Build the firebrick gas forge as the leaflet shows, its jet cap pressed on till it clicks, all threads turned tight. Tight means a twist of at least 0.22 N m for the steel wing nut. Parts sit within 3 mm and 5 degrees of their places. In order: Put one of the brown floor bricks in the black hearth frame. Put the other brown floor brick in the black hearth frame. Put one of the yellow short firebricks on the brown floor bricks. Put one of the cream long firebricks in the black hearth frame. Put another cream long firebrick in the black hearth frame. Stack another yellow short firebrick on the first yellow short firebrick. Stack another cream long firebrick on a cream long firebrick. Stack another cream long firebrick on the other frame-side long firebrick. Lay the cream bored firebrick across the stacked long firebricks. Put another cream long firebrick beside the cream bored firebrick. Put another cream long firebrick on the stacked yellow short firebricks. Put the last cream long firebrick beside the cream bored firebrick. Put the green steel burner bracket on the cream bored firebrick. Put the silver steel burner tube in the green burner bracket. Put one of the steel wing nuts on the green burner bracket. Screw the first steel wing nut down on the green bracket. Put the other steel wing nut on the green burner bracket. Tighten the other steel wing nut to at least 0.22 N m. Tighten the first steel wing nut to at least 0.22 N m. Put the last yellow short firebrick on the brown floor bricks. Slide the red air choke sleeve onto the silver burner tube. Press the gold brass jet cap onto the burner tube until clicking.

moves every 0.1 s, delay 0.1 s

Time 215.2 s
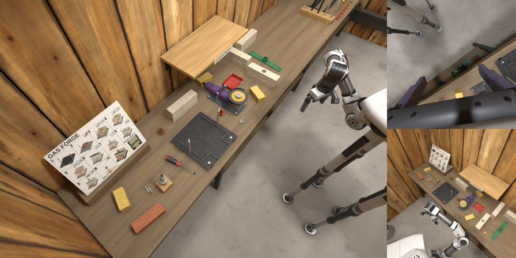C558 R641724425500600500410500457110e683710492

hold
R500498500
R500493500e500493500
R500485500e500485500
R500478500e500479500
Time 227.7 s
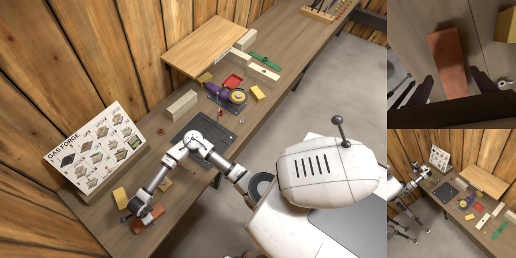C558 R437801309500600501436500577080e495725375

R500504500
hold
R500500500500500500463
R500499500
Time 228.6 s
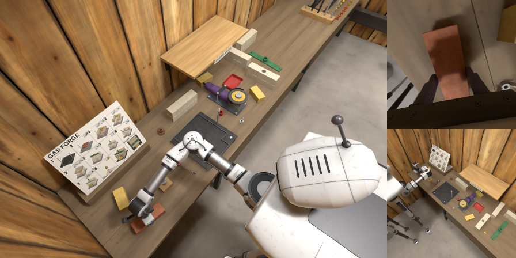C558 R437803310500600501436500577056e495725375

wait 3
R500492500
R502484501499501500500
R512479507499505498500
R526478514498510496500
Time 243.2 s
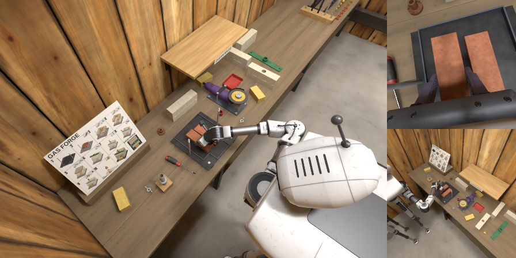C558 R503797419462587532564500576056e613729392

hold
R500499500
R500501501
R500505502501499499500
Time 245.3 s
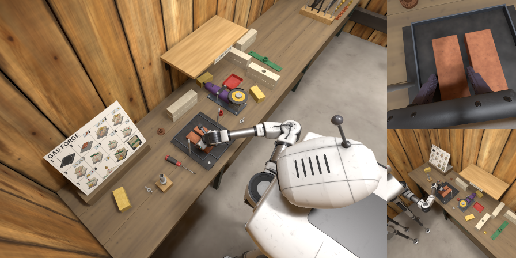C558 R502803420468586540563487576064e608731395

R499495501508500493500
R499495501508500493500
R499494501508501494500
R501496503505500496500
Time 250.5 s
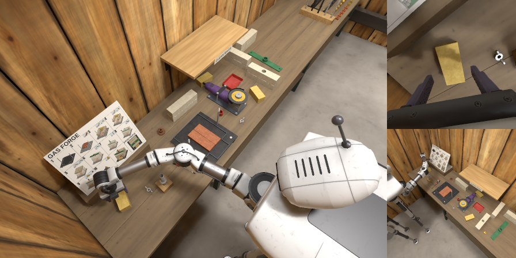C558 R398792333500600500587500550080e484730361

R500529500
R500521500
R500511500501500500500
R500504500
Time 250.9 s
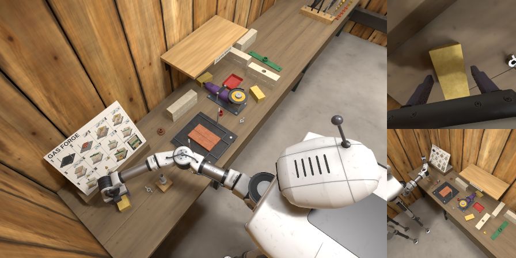C558 R398803333500600500587500550080e484735360

hold
R500500500500500500463
R500500500
hold
hold
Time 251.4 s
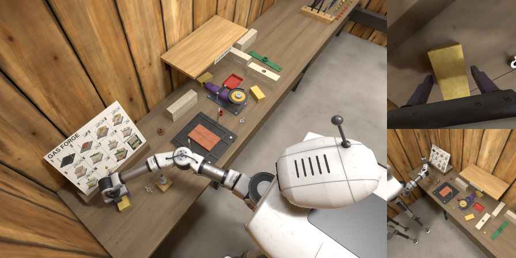C558 R398803333500600500587500550080e484735360

hold
hold
hold
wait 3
R500492500
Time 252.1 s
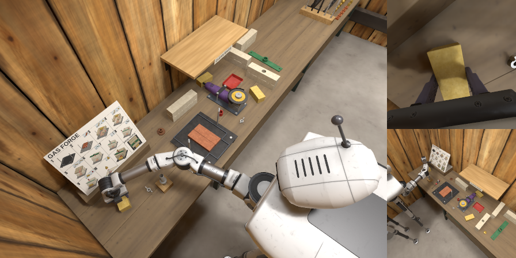C558 R398803333500600500587500550056e484735360

R501484501500499500500
R506480508500494500500
R513481517500487500500
R521484527499483500500
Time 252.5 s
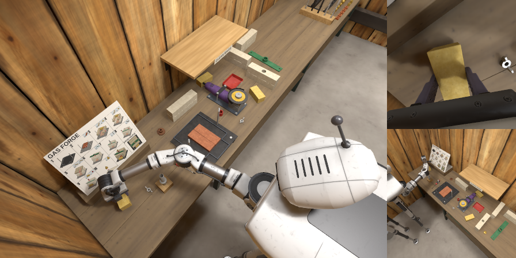C558 R401797336500600501581500558056e487731365

R528486534499481500500
R532488539500481500500
R533489540500481499500
R534491541500481499500
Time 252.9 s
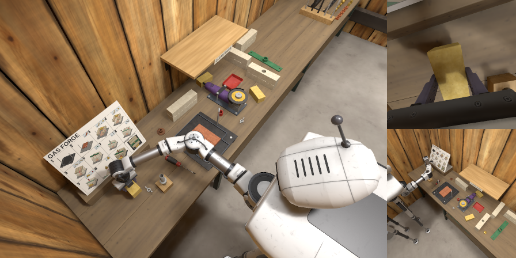C558 R414792352499600500562500578056e500728380

R534491543500480500500
R535492544500480500500e538499529
R535493543500481499500
R536494543500481499500
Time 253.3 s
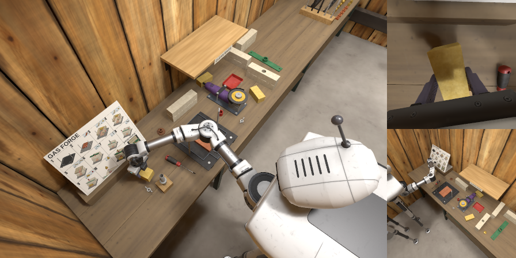C558 R428789371500600500537500593056e516727393

R535494543499481500500
R535495543499481500500
R535496543500480500500
R535496544500480499500
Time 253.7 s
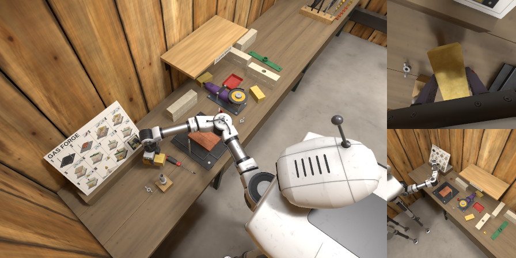C558 R443787390500600500509500600056e533726401

R535496544500481499500
R536497543500481500500
R536498543500480500500
R535499543500480500500
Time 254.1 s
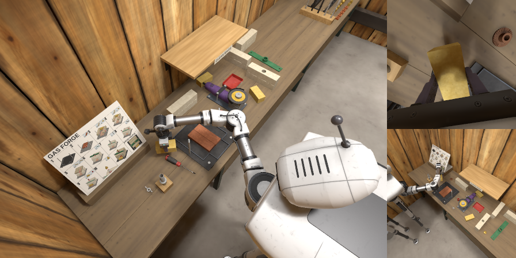C558 R459786408500600500480500598056e549726405

R534499543500481500500
R534500543500481500500
R534500542500480500500
R533501541500480500500
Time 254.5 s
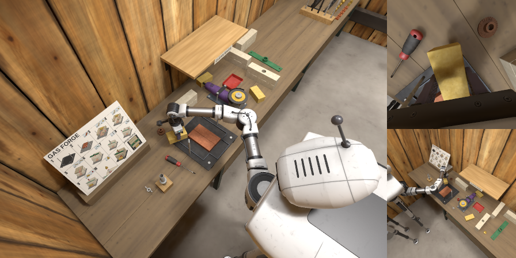C558 R473786427500600500453500588056e561727407

R532502540500481500500
R529503535500481500500
R525504530500482500500
R518505522500486500500
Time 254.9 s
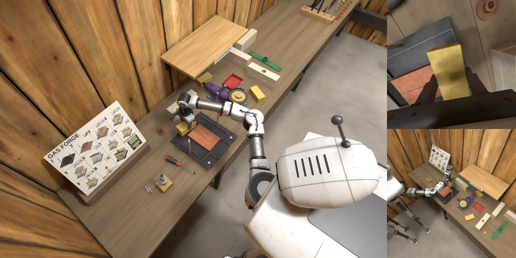C558 R485788442500600499430500572056e568728407

R511505514500489500500
R505502506501494500500
R502500502
R500499500
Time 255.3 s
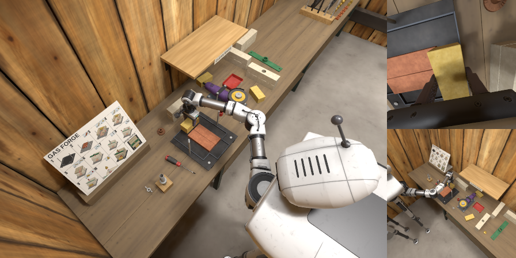C558 R488789446500600500423500564056e570729406

hold
hold
R499501500500500501500
R498505501500499502500
R499515501
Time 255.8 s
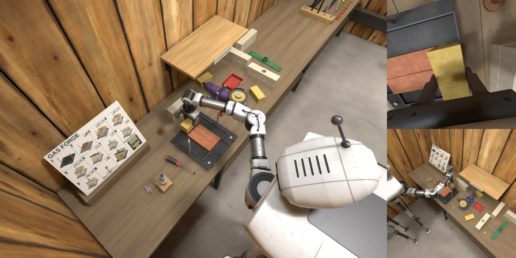C558 R488790446499600500423499564056e570730407

R500523500
R500521499
R500513499
R500505500
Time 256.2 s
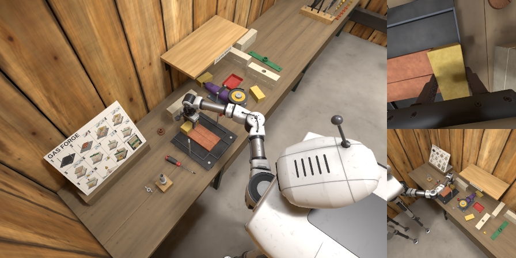C558 R488798446498600500423499564056e570734407

hold
Re500503500
hold
hold
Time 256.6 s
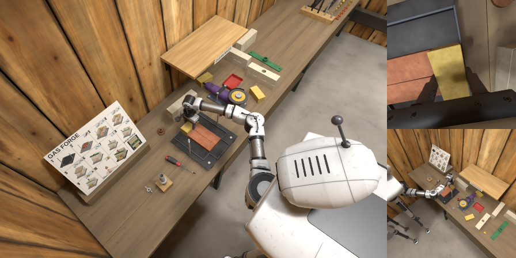C558 R488799446498600500423499564056e570735407

R500500500500500501514
hold
R500500500500500500500
hold
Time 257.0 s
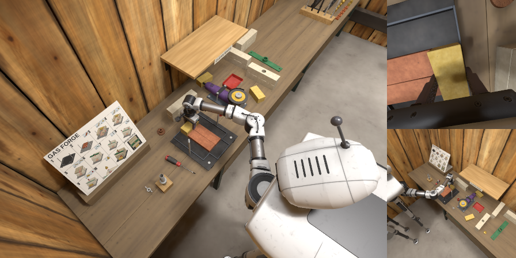C558 R488799447498600500423498564056e570735407

hold
hold
R500498500
R500487500
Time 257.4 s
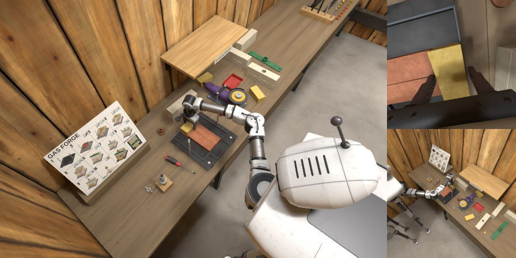C558 R488799447498600500423498564070e570735407

R501474499
R505465496501500501500
R511461493501500502510
R518459487501499503500
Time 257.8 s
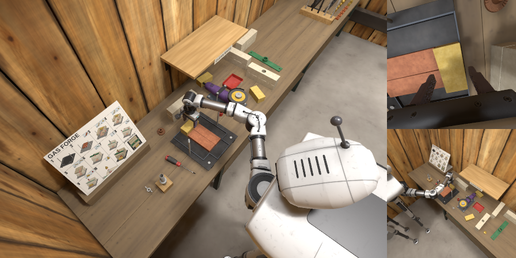C558 R489787445497600501423497564070e574728406

R524459482502499504500
R529460479502499505500
R530462479502499505500
R529465479502499504500
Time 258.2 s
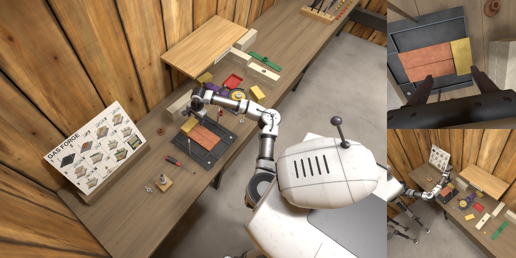C558 R500770438491599504423490562080e591720401

R527468480502499503500e535492485
R523474484501499503500
R517481488501500503500
R509490493
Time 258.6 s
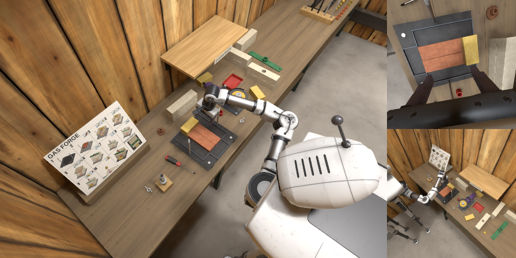C558 R511758430485599507422484561080e604717396

hold
hold
hold
hold
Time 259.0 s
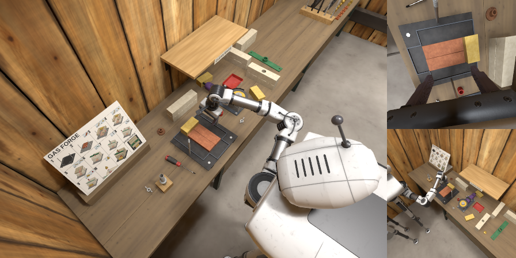C558 R512756429485599507423483561080e605717395

hold
hold
B500498500
B501496500
B501493500
